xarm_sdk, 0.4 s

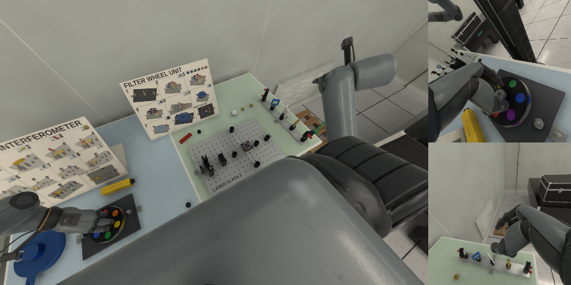R 336 -624 319, 64 -5 -77, -9 -100 -1, 19, tips 17 22 123, 26 71 125, 6 44 75, -13 40 66. L 304 343 61, 0 0 -100, 49 87 0, 34, tips 17 -21 123, 26 -71 124, 6 -72 124, -13 -40 66. Base. Head -28 60. Camera 108 -31 674, 44 -23 -87, -47 -88 0
right.set_servo_cartesian([335.7, -623.6, 319.4, -179.3, -39.9, -5.4])
right.set_gripper_position(168)
right.move_thumb(16.8, 21.9, 123.4)
right.move_index(25.7, 71.0, 125.1)
right.move_middle(5.6, 43.7, 74.6)
right.move_ring(-13.1, 40.3, 66.2)
left.set_servo_cartesian([303.9, 342.8, 61.0, 179.8, 0.2, 150.9])
left.set_gripper_position(301)
left.move_thumb(17.2, -21.0, 123.5)
left.move_index(25.8, -71.3, 124.3)
left.move_middle(5.6, -71.8, 124.4)
left.move_ring(-13.1, -39.8, 66.3)
base.move(0.0, 0.0, 0.0)
head.move(-28.2, 60.3)

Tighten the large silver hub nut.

right.set_servo_cartesian([336.4, -624.0, 319.0, -179.3, -39.9, -5.4])
right.set_gripper_position(171)
right.move_thumb(16.8, 22.3, 123.4)
right.move_index(25.4, 71.1, 125.0)
right.move_middle(5.6, 43.7, 74.7)
right.move_ring(-13.3, 39.8, 66.0)
left.set_servo_cartesian([305.3, 343.2, 61.0, 179.8, 0.2, 151.9])
left.set_gripper_position(300)
left.move_thumb(16.6, -20.6, 123.6)
left.move_index(25.6, -71.5, 124.3)
left.move_middle(5.6, -71.9, 124.3)
left.move_ring(-13.3, -40.0, 65.6)
